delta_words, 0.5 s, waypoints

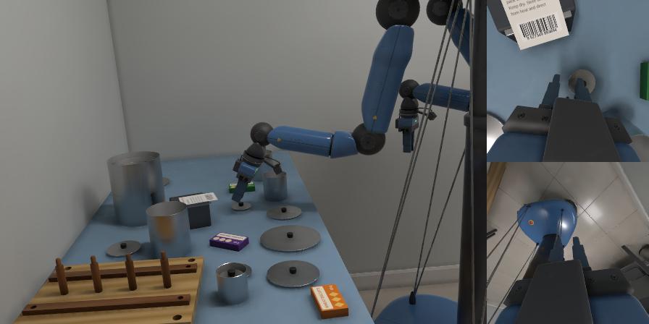R 592 477 1747, 0 100 0, 57 0 82, 21. L -58 515 1461, -41 91 8, 21 1 98, 32. Base. Camera 574, -2 27 96, 100 8 0

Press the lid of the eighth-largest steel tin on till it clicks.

R right 0 L down 3 away 13 cw 1 B500500500
